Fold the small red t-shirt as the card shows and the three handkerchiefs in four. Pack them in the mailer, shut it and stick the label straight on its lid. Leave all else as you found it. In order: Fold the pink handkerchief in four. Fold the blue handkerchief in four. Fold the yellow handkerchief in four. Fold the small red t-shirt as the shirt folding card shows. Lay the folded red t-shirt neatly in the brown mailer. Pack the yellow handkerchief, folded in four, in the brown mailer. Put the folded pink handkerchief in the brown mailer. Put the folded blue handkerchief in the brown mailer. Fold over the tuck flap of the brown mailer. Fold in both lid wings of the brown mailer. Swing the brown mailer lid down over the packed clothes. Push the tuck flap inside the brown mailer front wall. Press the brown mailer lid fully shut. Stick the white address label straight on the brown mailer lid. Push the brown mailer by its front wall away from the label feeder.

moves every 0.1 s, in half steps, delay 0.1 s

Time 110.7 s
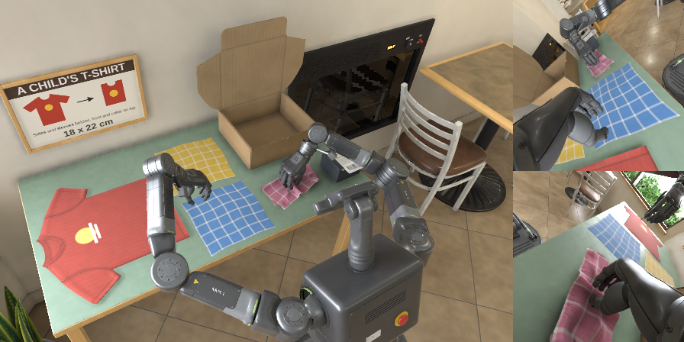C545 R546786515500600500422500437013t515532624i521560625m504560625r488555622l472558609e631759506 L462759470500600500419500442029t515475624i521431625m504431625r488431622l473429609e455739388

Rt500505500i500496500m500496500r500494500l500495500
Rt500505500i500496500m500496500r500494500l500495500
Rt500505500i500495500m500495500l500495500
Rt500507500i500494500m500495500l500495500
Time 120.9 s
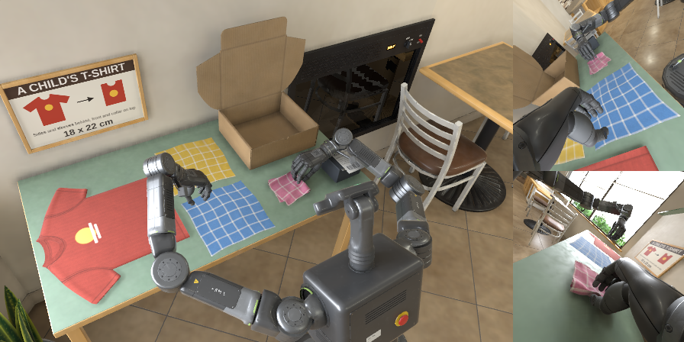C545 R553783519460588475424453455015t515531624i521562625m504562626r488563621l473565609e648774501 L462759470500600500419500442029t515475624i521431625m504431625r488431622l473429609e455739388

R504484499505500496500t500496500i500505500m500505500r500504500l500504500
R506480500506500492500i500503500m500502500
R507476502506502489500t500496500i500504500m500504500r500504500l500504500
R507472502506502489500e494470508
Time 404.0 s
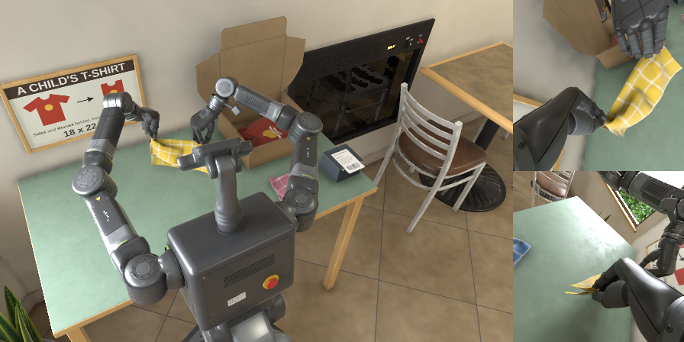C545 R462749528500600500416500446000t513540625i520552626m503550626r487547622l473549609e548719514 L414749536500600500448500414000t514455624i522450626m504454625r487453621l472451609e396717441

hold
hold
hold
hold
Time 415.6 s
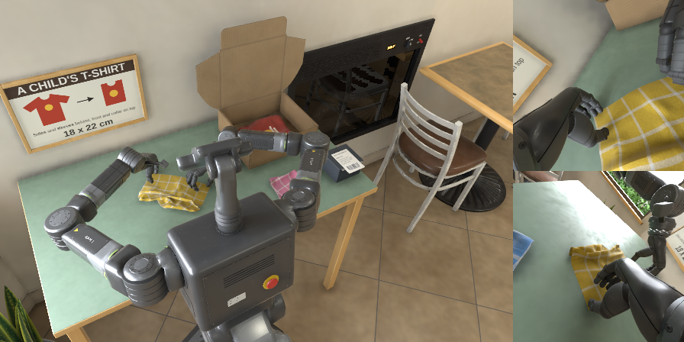C545 R460786509495600497411494455032t515523624i521570626m504570625r487571622l472573609e559736511 L412786520501600505493505400031t515476624i521430625m504430626r487430622l472428609e378739421

L499506498
Lt500501500
hold
hold
Ri500498500m500499500r500499500l500499500 Li500501500m500501499r500501500
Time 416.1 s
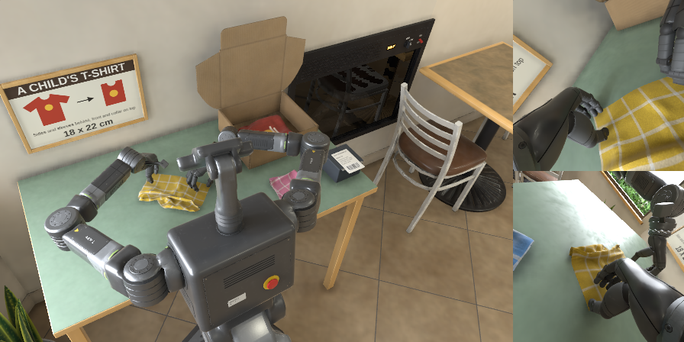C545 R460786509495600498411495455032t515524624i521570626m504570625r487571622l472573609e559736511 L412786520501600505493505400031t515476624i521430625m504430626r487430622l472428609e378739421

Rt500504500i500494500m500495500r500494500l500495500 Lt500496500i500505500m500506499r500505500l500505500
Ri500494500m500495500l500495500 L500504497r500505500
Rt500504500i500494500m500495500r500494500l500495500 Li500505500r500505500l500505500
Rt500504500i500494500m500495500r500494500l500495500 Lt500497500i500505500m500504500r500505500l501506500
Rt500504500i500494500m500495500r500494500l501495500 Lt500497501i500505500m500504501r500505500l501506500
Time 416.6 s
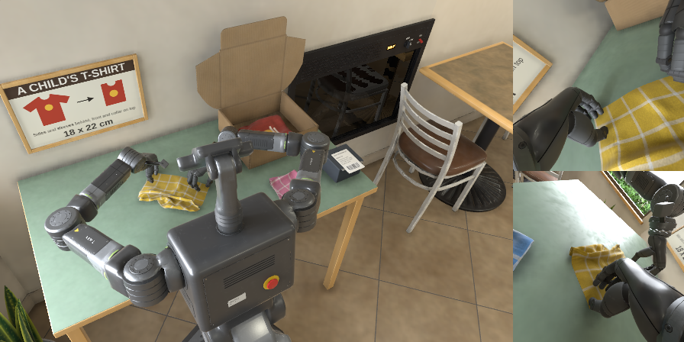C545 R460786509495600498411495455022t515527624i521563626m504565625r487564622l472567609e559736511 L412786520501600505493505400022t515473624i521436625m504436625r487435622l472433609e378739421

Rt500504500i500493500m500494500r500494500l501495500 Lt500497501i500505500m500504501r500505500l500506500
Rt500504500i500493500m500494500r500494500l500495500 Lt500496500i500506500m500505500r500505500l500506500
Rt501504500i500493499m500494499r500494500l500496500 Lt500494500i500506500m500506500r500505500l500506500
Rt501504500i500493499m500494500r500494500l500495500 Lt500494500i500506500m500506500r500506500l500506500
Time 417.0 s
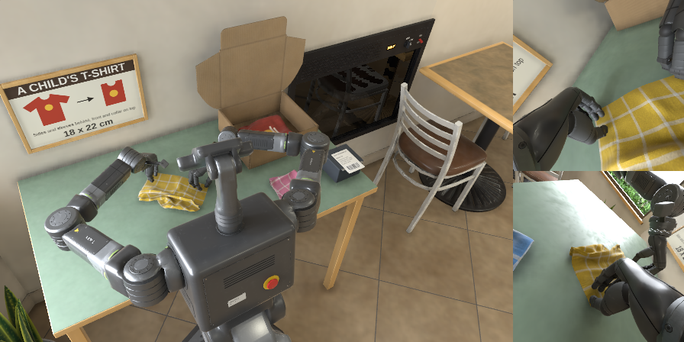C545 R460786509495600498411494455009t515531624i521554626m504557626r487556622l472561609e559736511 L413786520501600505493505400012t515470625i521442626m504442626r487442622l472441610e378739421

Rt500504500i500494499m500495500r500494500l500495500 Lt500494500i500506500m500505500r500506500l500506500
Rt500504500i500495499m500495500r500494500l500495500 Lt500494500i500506500m500506500r500506500l500506500
Rt500504500m500494500l500495500 Lt500494500i500507499m500506500r500506500l500505500
R500504497t500505501m500495500l500495500 Lt500494500m500506500r500505500
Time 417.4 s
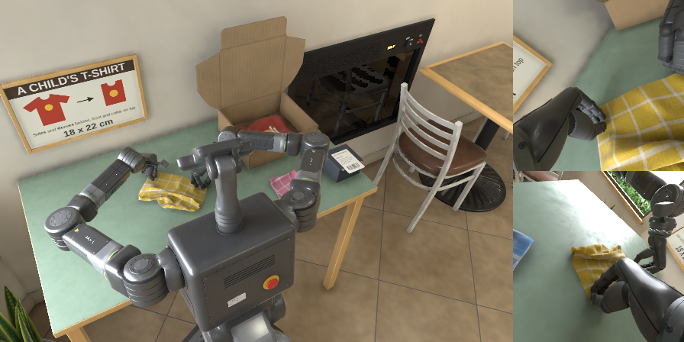C545 R460786509495600498411494455000t515536624i521548625m504551625r487549622l472555609e559736511 L412786520501600505493505400000t515462625i521449626m504449626r487449622l472449610e378739421

Rt500505500l500495500 Lt501493500
Rt500506500 Lt501492499m500502499
Rt501508499 Lt501494499i500501500
R500504500t501508499 Lt501490496i499505498m500503498
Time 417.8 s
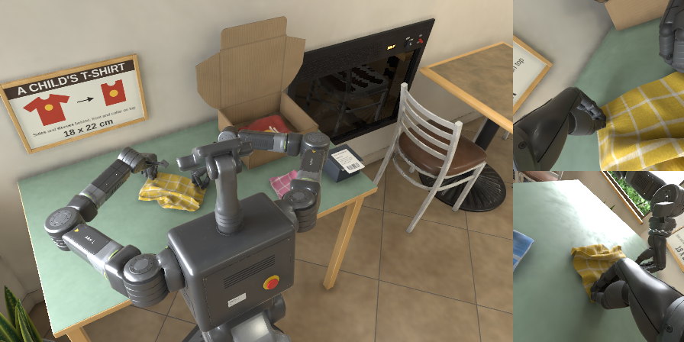C545 R460786509495600498411494455000t514539625i522549625m504547626r487547622l472549609e559736511 L413786520501600505493505400000t514459626i521449626m504452626r487453622l472451610e378739421

Rt501507499 Lt502484493i499509496m500505497
Rt501510496i499493497m501497498 Lt502481492i499511496m501506497
R500504497t502517493i498489496m501495497 Lm501506497
Rt502520492i498488495m501494497
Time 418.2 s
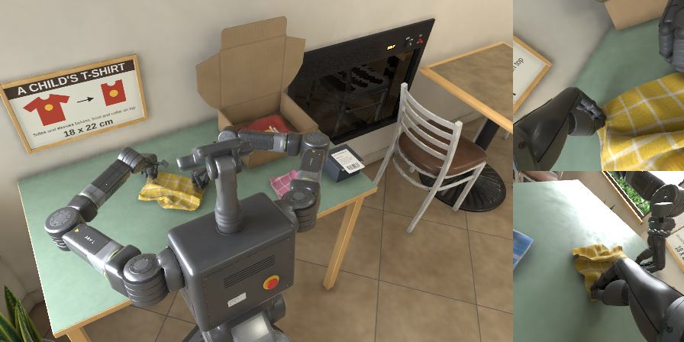C545 R460786509495600497411494455000t515541625i522550625m504547626r487547622l472549609e559736511 L412786520501600505493505400000t514456624i522449626m504454625r487453622l472451610e378740421

R500502497
L500504497
R500502497
hold
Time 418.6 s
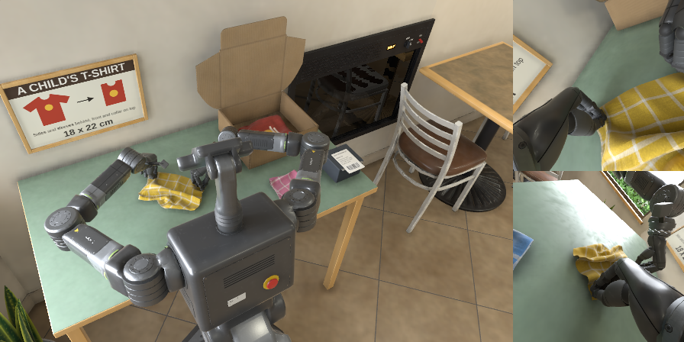C545 R460786509495600498411494455000t514544624i522550626m505546625r487547622l472549609e559736511 L412786520501600505493506400000t515456624i522450626m504454625r487453622l472451610e378740421

R500504497
hold
L499506498
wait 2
R500498497 L499498496498500501500
R500490494 L499490493
R499480493t502517493 L499480493
R499472493m500495497 L498472491
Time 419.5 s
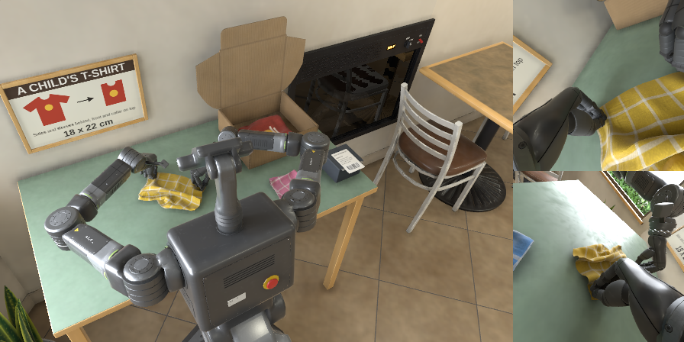C545 R460785509495600497411494455000t515544624i523550626m505547626r487547622l472549609e559736511 L412785519500600504493504400000t515456624i522450626m504454625r487453622l472451610e377739421

R501472492 L499472490
R500472494 L498474491
R499476496t500499500i498500500m500504500r500504500l500503500 L499476493t500501500i499500499m500496500r500496500l500496500
R499480496l500504500 L499480496
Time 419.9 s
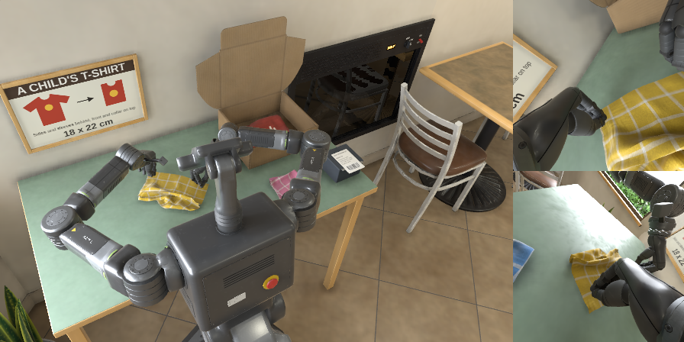C545 R460779508495600497411494455000t515544624i522550626m504546625r487547622l472549609e559734512 L412780518500600505493505400000t515456624i522450626m504454625r487453622l472451610e376736420

R499490496502498499500 L500488497
Rt501505499i500497499m500501500 Lt501496499i499501499m500499500
Rt501504499 L500498497t501496499
R500498497i500498499
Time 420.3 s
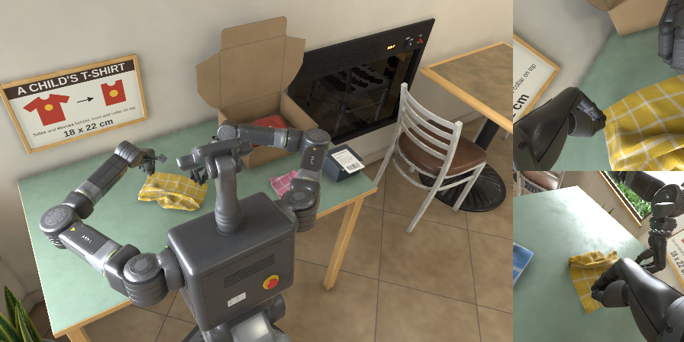C545 R460778507495600498411495454000t514542625i521551626m504550625r487551622l472553609e559733512 L412778518500600505493505400000t514459625i521451625m504450625r487449622l472447610e376736420

hold
Li500499500
Rt501504499i499497499
L499500498
Li501499500
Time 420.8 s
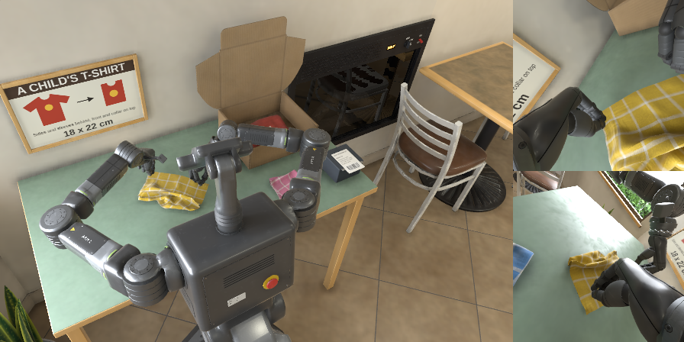C545 R460778507495600498411495454000t515543625i521552626m504550625r487551622l472553609e559733512 L412778518500600505493505400000t514459625i521451625m504450625r487449622l472447610e376736420

Rt501503499
L500498497t501497499
Ri500497499 Li500498500
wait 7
Li501498500
hold
Li501497500
Ri500498499
Rt500503498 Lt500498499
hold
Ri500497499m500499499 Lt500497499i500498500
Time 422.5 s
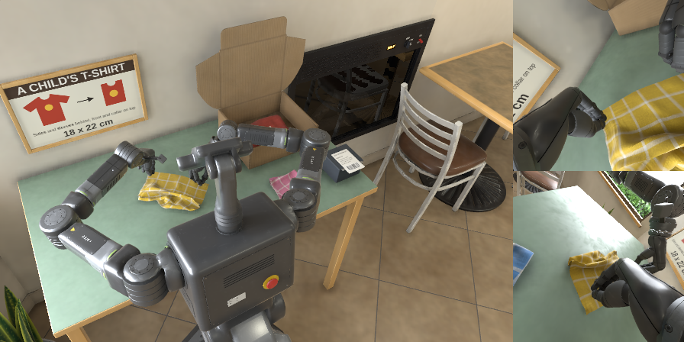C545 R460778507495600498411495454000t514542624i521552626m504550625r487551622l472553609e559733512 L412778518500600505493505400000t514460624i522451625m504450625r487449622l472447610e376736420

Rt501504499 Li500498500
Li500498500
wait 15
R497500500 L502500499
R494502502500500497500t500502499i500499499m499500500l501501500 L504500502497500500500t501498499i501497500m500499500r500499500
R490504504502498496500t500495499i500505500m500506500r500506500l500506500 L504502505t500504499i501491501m500494500r500494500l500495500
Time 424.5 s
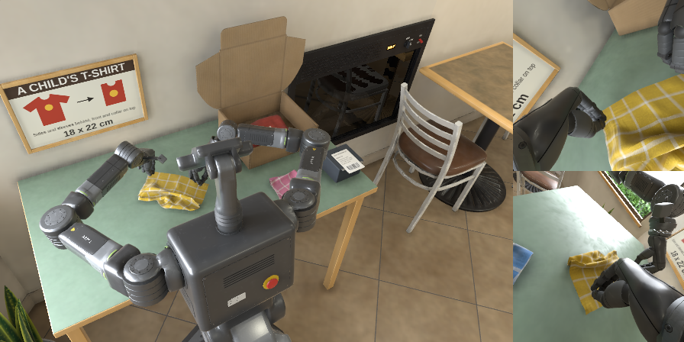C545 R459778508496600498411496454000t514543624i522552626m504550625r487551622l472553609e558733512 L412778518500600504493504400000t514460624i522451625m504450625r487449622l472447610e376736420

R490504504502498496500t500496500i500504500m500504500r500504500l500504500 L504502505497500500500t500502500i501493501m500497501r500497500l501497500
R491504502502498496500t500490500i500509500m500509500r500507499l500506500 L505506503496500501500t500507500i501491501m500493501r500493500l500494500
R493506501502498496500t500495501i500504500m500504501r500504500 L505506503496500501500t501503500i500494499m500498500r500498500l500497500
R496506501503498497500t500491500i499508500m500508500r500508500l500507500 L504506502497500500500t501507500i499492500m500493500r500493500l501494499
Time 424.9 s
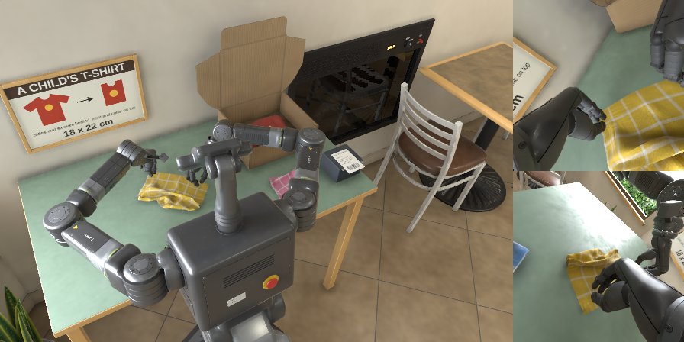C545 R457780509499600499412499453009t514535624i522560625m504558625r487558621l472560609e554733513 L413780519500600501493501400006t514465624i522445627m504443626r487443622l472441610e378736423

R497508500502498499500t500489500i499510500m500511500r501509500l500509500 L502506499t501510500i499486499m500489500r500489500l501493500
R499508498t501486500i500514500m500513500r500513500l499515500 L500508497t500514500i500482500m500488499r501490499l500489500
R500508497i500510500m500511500r500510500l500511500 L500508497t500512500m500487499r500488500l500489500
R500508497i500505500r500507500l500507500 L502508499m500492500l500490500
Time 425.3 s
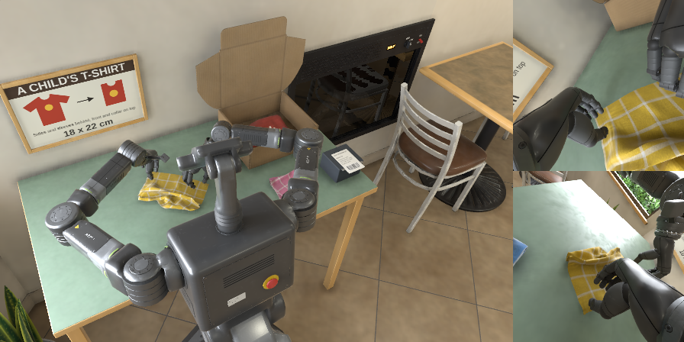C545 R457782509500600499412500452036t515521624i521573625m504572625r487571622l472574609e553734513 L413782519500600500493500400034t514478624i522428626m504431625r488431621l473430609e378737423

R500510497 L500508500t501503500i499498499l500493500
R500510497 L499508498r500498500
R500508497 L500508497
R502506499 L500508497
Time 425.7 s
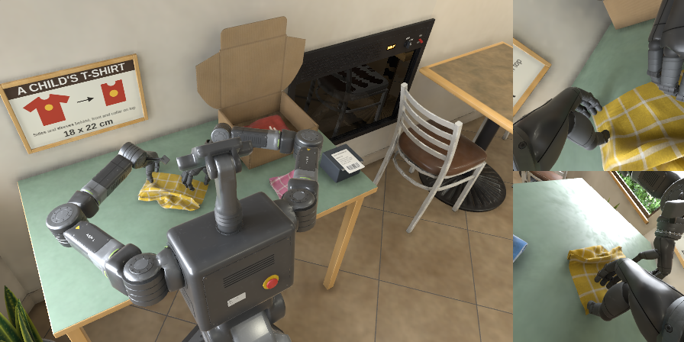C545 R457784509500600499412500452040t515519624i521574625m504574625r488574622l472576609e553735513 L413784519500600500493500400040t515481624i521426625m504426625r487426622l473423609e379738423

R500506500 L500506497
L500502497
R500500497
hold
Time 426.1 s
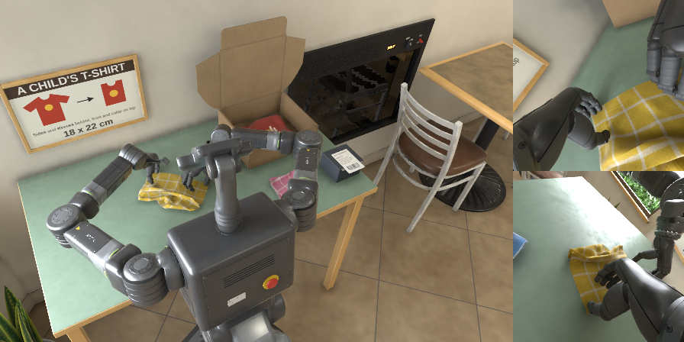C545 R457786509500600500412500452040t515519624i521574625m504574625r488574622l472576609e553736513 L413785519500600500493500400040t515481624i521426625m504426625r487425622l473423609e379739423

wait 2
R500500497 L502500499
R500502497 L502502499
R500502497 L500504497
R499502498 L499504498
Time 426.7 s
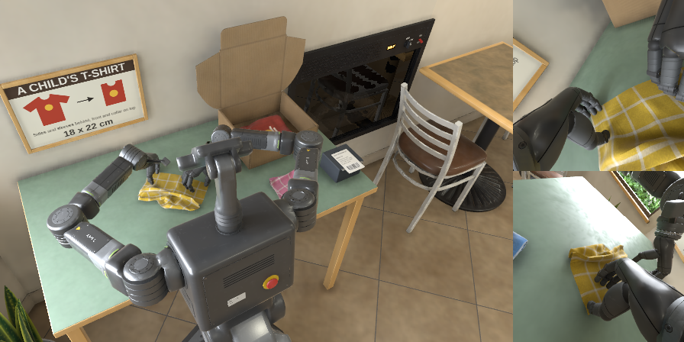C545 R457786509500600499412500452040t515519624i521574625m504574625r488574622l472576609e553736513 L413786519500600500493500400040t515481624i521426625m504426625r487425622l473423609e379739423

R499504498 L499504498
L500506497
Li500500501
Lt500499501m500499501
R502504499
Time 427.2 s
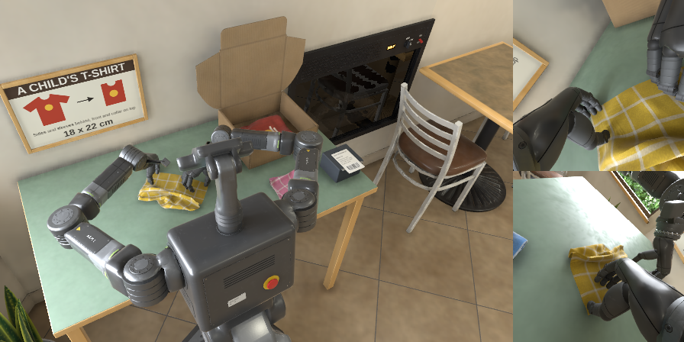C545 R457786509500600500412500452040t515519624i521573625m504574625r488574622l472576609e553736513 L413786519500600501493501400040t515481625i521426626m504426625r487425622l473423609e379739423

Li501500500
Ri500501500 Lt500499500
Rt500501501
hold
Rt500503500i500498500m500498500r500497500l501497500 Lt500496500i500503500m500503500r500503500l500502500
Rt500506500i500496500m500496500r500495500l501495500 L500506497t500494500i500505500m500505500r500505500l500504500
Ri500496500m500496500r500495500 Li500505500m500505500r500505500
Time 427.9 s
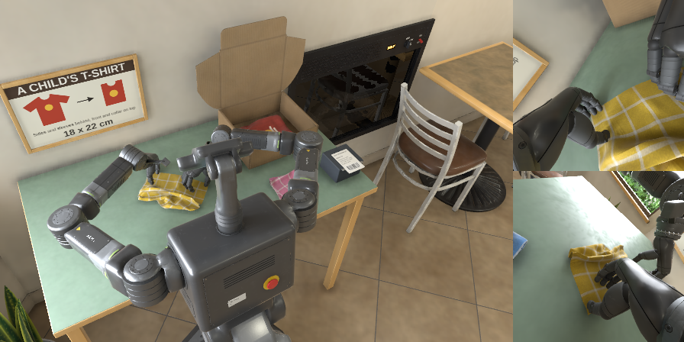C545 R457786509500600500412500452038t515520625i521573625m504573625r488573622l472575609e553736513 L413786519500600501493501400038t515480625i521428625m504428625r487427622l473424609e379739423

Ri500495500m500496500r500495500l500495500 L499504498t500493500i500505500m500505500r500505500l500504500
Rt500505500i500496500m500496500r500495500l500495500 Lt500493499i500505500m500505500r500505500l500504500
R500502497t500505499i500495500m500496500r500495500l500495500 Lt500493499i500505500m500505500r500506500l500504500
Rt500506499i500495500m500496500r500495500l500495500 Lt500493499i500505500m500505500r500506500l500505500
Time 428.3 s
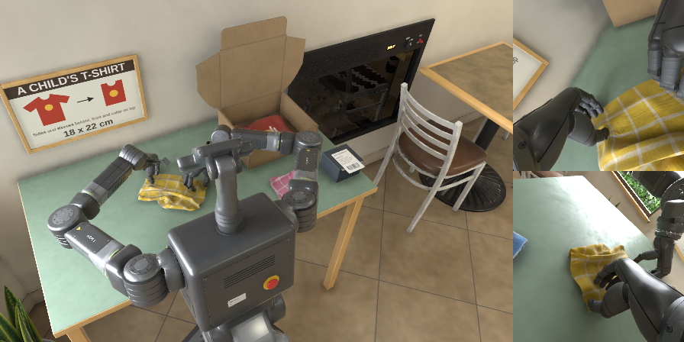C545 R457786509500600500412500452028t515525625i521567625m504568625r488566622l473568609e553736513 L413786519500600500493500400025t515474625i521434625m504434625r487434622l473430609e379739423

Rt500505500i500495500m500496500r500495500l500495500 Li500505500m500505500r500506500l500505500
Ri500495500m500496500r500495500l500495500 Lt500497500i500505500m500505500r500506500l500505500
R502504499t500503500i500495500m500496500r500495500l500495500 Lt500497500i500505500m500505500r500506500l500506500
Rt500505500i500495500m500496500r500495500l500495500 Lt500497500i500505500m500505500r500506500l500506500
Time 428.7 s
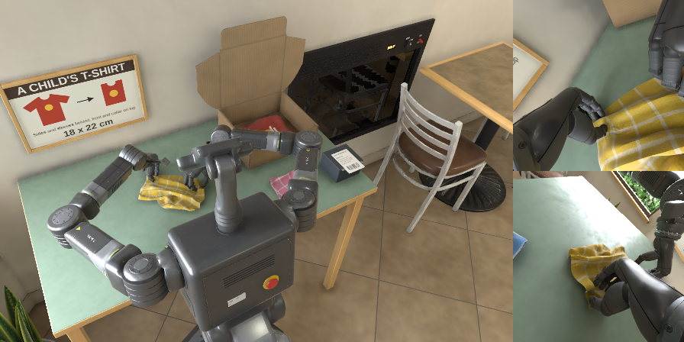C545 R457786509500600500412500452018t515530624i521561625m504563625r488560622l472562609e553736513 L413786519500600501493501400013t515469624i521440625m504441625r487441622l472436609e379739423

Ri500495500m500496500r500495500l500495500 Lt500496500i500505500m500505500r500506500l500506500
R500504497t500505500i500495500m500496500r500495500l500494500 L500504497t500496500i500505500m500505500r500506500l500506500
Rt500505500i500494500m500495500r500495500l500494500 L500506497t500496500i500505500m500505500r500506500l500506500
Rt500505500i500494500m500495500r500495500l500494500 Lt499496500i500505500m500505500r500505499l500506500
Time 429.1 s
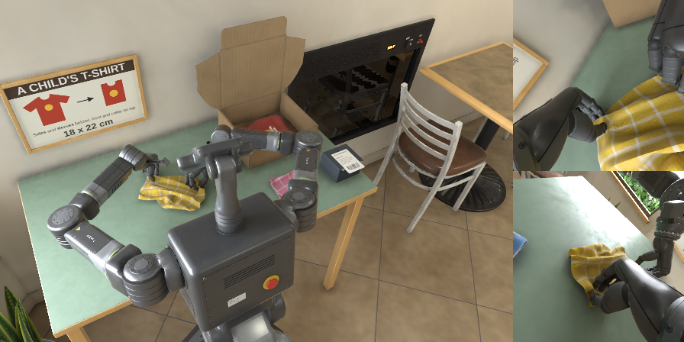C545 R457786509500600500412500452008t515535624i521557626m504558625r488553622l472555610e553736513 L413786519500600501493501400003t516465624i521447625m504447625r487449622l472444610e379739423

Rt500505500i500493499m500495500r500494500l500495500 Lt499495500i500505499m500505500l500506500
Rt500505500i500492498m500495500 Lt499494500i500505499m500505500
Rt500506500m500495500 Lt499497499i499502499m500500499
R502504499t500503500m500495500 L500506497t500490497i499507498m500502499
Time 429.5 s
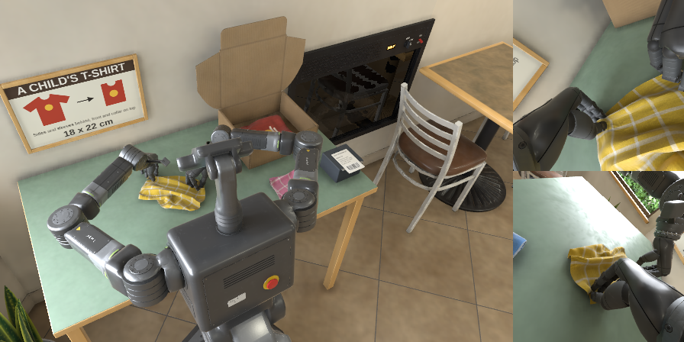C545 R457786509500600500412499452000t515539625i522552626m504552625r488547622l472549610e553736513 L413786519500600501493501400000t516463625i522450626m504452626r487453621l472450610e379739423

Rt500504499i499496499m500499500 Lt501482494i498510496m500505498
Rt501511496i498491497m500498498 L499504496t502478492i499512495m500506497
R502504499t502518493i498488495m501496497
Rt502521492i498486495m501495497 L499504498
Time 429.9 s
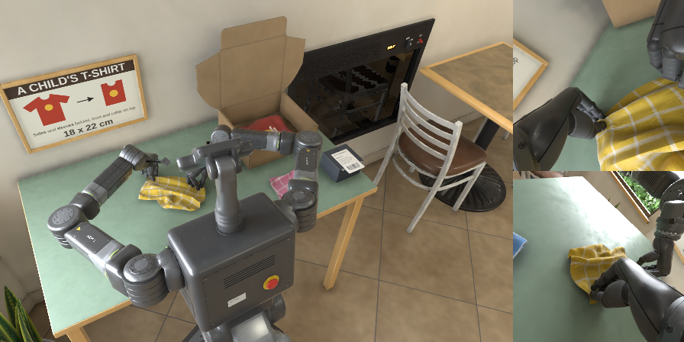C545 R457786509500600500412500452000t514539625i521552626m504550625r488547622l472549610e553736513 L413786519500600500493500400000t515462625i523450626m504453625r487453621l472451610e379739423

Lm501505498
Li495511495
hold
hold
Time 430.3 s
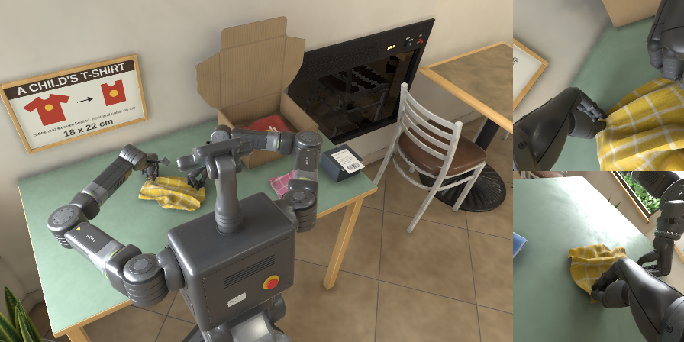C545 R457786509500600500412500452000t514541625i520553626m504550625r488547622l472549610e553736513 L413786519500600500493500400000t514461625i521449626m504453625r487453621l472451610e379739423

R502504499 L497504497i499513495
hold
hold
hold
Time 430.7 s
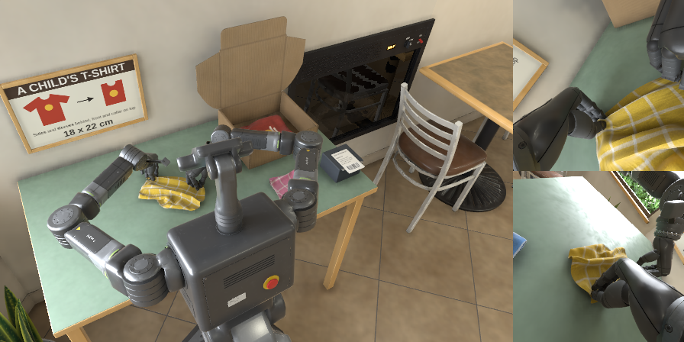C545 R457786509500600500412499452000t514541625i520553626m504550625r488547622l472549610e553736513 L413786519500600501493501400000t515462625i522450625m504453625r487453621l472451610e379739423

R502494496 L498494494
R501482492 L498482491498500501500
R499470487 L496470490
R498464486502500499500 L496462490500500500500
R498460486 L495458488
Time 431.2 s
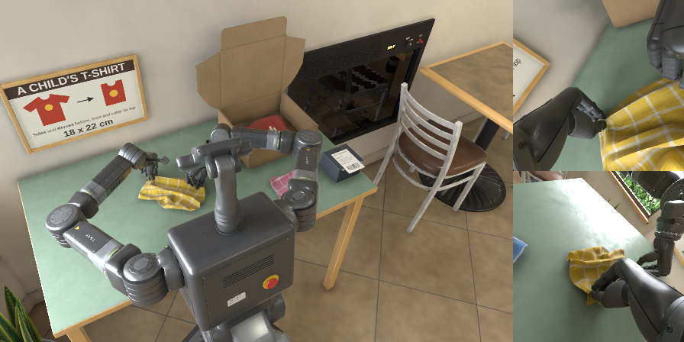C545 R457782507500600500412500452000t513541625i520553626m504550625r488547622l472549610e553734513 L413782518500600500493500400000t515462625i522450625m504453625r487453621l472451610e378737422

R497458484 L494456487
R499454480 L493454482
R499452477 L493452480
R499450477 L493448477
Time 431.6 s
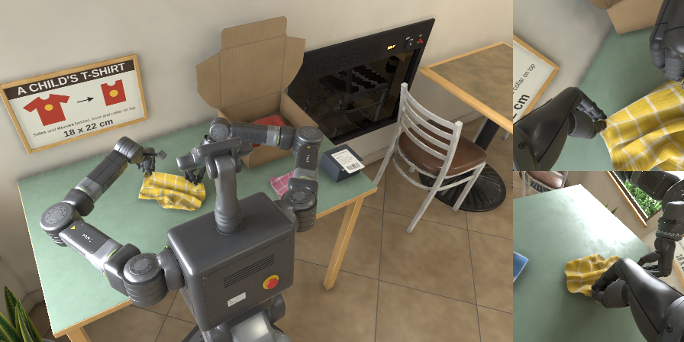C545 R456773504500600500412500452000t513541625i520553626m504551625r488547622l472549610e552730513 L412773515500600500493500400000t515462625i522450625m504453625r487453621l472451610e376733420

R499448477 L493446477
R499444480e494470502 L494444484
R499444487e491468502 L496444490
R502442496 L497440497
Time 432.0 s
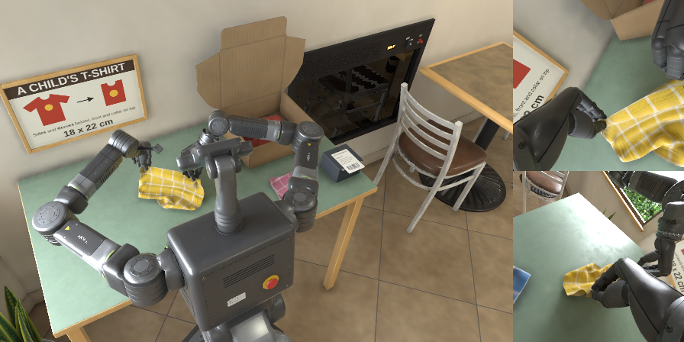C545 R455762500500600500412500452000t513541625i520553626m504551626r488547622l472549610e551724514 L411762511500600500493500400000t515462625i523450625m504453625r487453621l472451610e374728418

R503440503 L498438504e505464509
R502438509 L501436510
R505440512 L503438513
R506442516 L504442517
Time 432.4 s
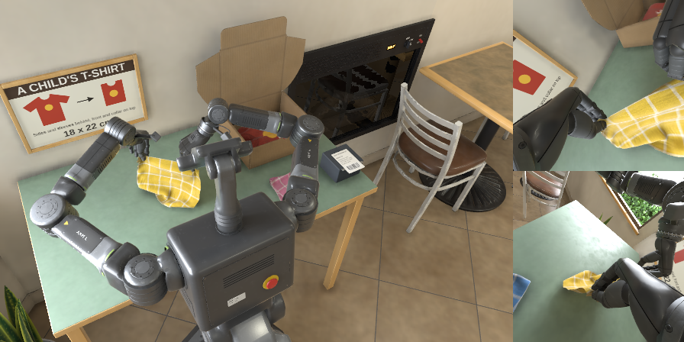C545 R456749501500600500412500452000t513541625i520553626m504552626r488547622l472549610e550719514 L411749513500600500493500400000t515462625i523450625m504453625r487453621l472451610e376721421

R507446518 L504446517
R506452519 L504452520
R506458519 L504456520
R507462523e496480498 L505462524
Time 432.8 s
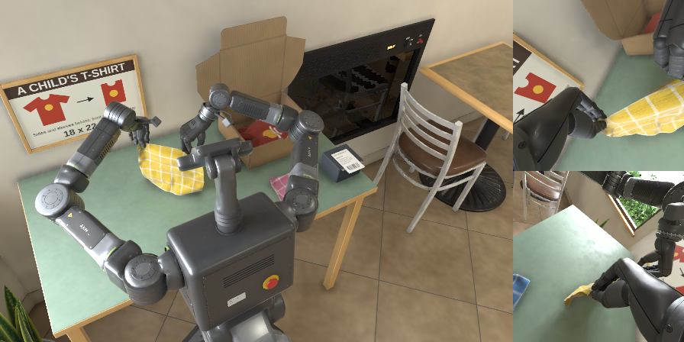C545 R457738506500600500412500452000t513541625i520553626m504552626r488547622l472549610e548715514 L412739517500600500493500400000t515462625i523450625m504453625r487453621l472451610e380715426

R507464526 L505464527
R508470527 L506470529
R510474526 L508472527
R508478525 L507476523
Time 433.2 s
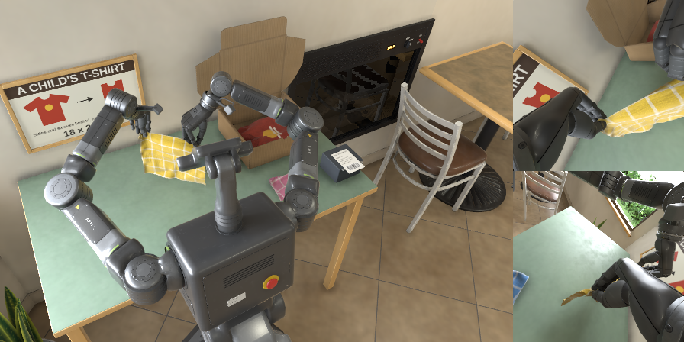C545 R458732512500600500412500452000t513541625i520553626m504552626r488547622l472549610e548712513 L413732523500600499493499400000t515462625i523450625m504453625r487453621l472451610e386711431

R506482522 L504480520
R503490513 L502488511
hold
R500498497
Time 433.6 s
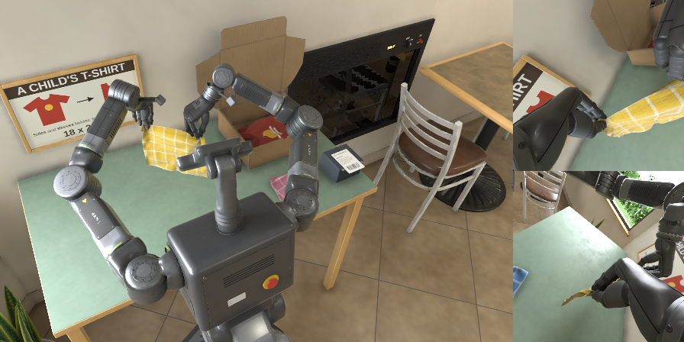C545 R459729516500600500412500452000t513541625i520553626m504552626r488547622l472549610e547711513 L415729527500600499493499400000t515462625i523450625m504453625r487453621l472451610e389709434

hold
hold
hold
hold
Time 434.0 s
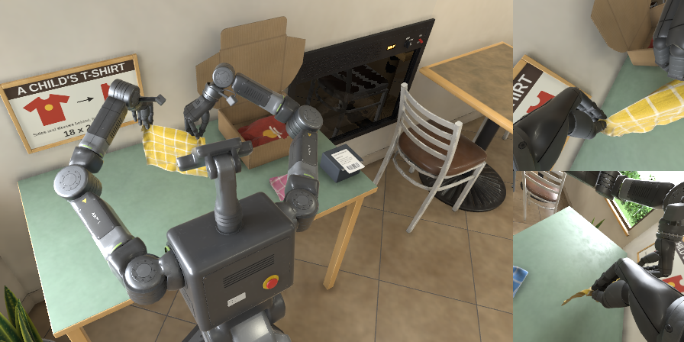C545 R459729516500600500412500452000t513541625i520553626m504552626r488547622l472549610e547711513 L415729527500600500493500400000t515462625i523450625m504453625r487453621l472451610e389709434

hold
hold
hold
hold
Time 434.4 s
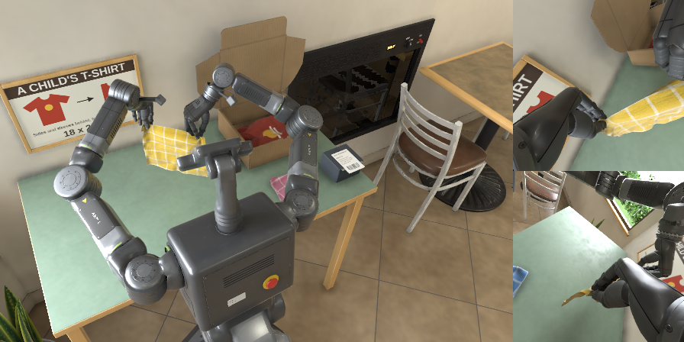C545 R459729516500600500412500452000t513541625i520553626m504552626r488547622l472549610e547711513 L415729527500600500493500400000t515462625i523450625m504453625r487453621l472451610e389709434

hold
R498508501 L502504499500504500500
R497518505 L504510502500506500500
R495524507 L505514503500508500500
